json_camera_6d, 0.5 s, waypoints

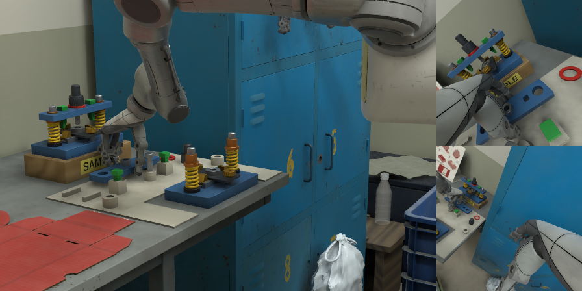R 211 -289 1754, 8 99 10, -84 1 54, 104, tips 9 -10 133, 25 112 135, 7 113 135, -11 113 131. L -207 46 1630, 1 97 24, 84 12 -53, 57, tips 13 -14 134, 26 -87 136, 7 -87 135, -11 -43 71. Camera 466, -1 -97 -25
{"right": {"position": [0.211, -0.289, 1.754], "rotation": [-0.533, 0.133, -0.836, -0.842, 0.014, 0.539], "gripper": 0.104, "thumb": [0.009, -0.010, 0.133], "index": [0.025, 0.112, 0.135], "middle": [0.007, 0.113, 0.135], "ring": [-0.011, 0.113, 0.131]}, "left": {"position": [-0.207, 0.046, 1.630], "rotation": [0.542, -0.211, 0.814, 0.840, 0.122, -0.528], "gripper": 0.057, "thumb": [0.013, -0.014, 0.134], "index": [0.026, -0.087, 0.136], "middle": [0.007, -0.087, 0.135], "ring": [-0.011, -0.043, 0.071]}}

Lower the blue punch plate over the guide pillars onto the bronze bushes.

{"right": {"position": [0.211, -0.289, 1.754], "rotation": [-0.533, 0.133, -0.836, -0.842, 0.014, 0.539], "gripper": 0.104, "thumb": [0.009, -0.010, 0.133], "index": [0.025, 0.112, 0.135], "middle": [0.007, 0.113, 0.135], "ring": [-0.011, 0.113, 0.131]}, "left": {"position": [-0.207, 0.047, 1.629], "rotation": [0.541, -0.212, 0.814, 0.841, 0.123, -0.527], "gripper": 0.044, "thumb": [0.014, -0.021, 0.134], "index": [0.026, -0.079, 0.136], "middle": [0.007, -0.080, 0.135], "ring": [-0.011, -0.043, 0.072]}}
